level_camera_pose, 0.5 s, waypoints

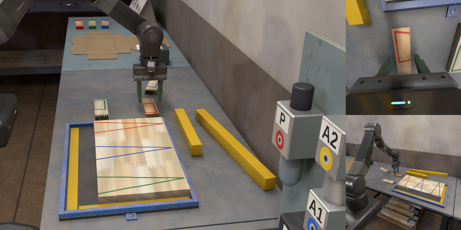R -68 573 1420, 0 100 0, -98 0 -18, 57. Base. Camera 619, 1 41 91, 100 -2 0
R483643605500600500402500482057 B500500500

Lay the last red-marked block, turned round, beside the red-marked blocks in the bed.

R483650605500600500402500481011 B500501500
